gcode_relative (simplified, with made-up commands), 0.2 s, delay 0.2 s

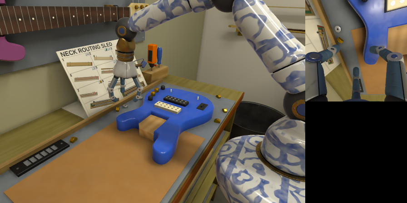R 623 19 115, 8 0 -100, -74 67 -6, 77, tips 0 -52 147, 39 23 146, -36 21 144. Base. Camera 139 558 459, 49 -75 -45, -83 -56 3

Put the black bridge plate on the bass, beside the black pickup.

G91 G1 X4.0 Y53.9 Z-0.3 A-1.4 B-1.1 C8.4 S43.9
M100 (thumb) 0.0 8.0 -8.2
M100 (index) -6.5 -4.1 -1.7
M100 (middle) 5.9 -2.9 0.0
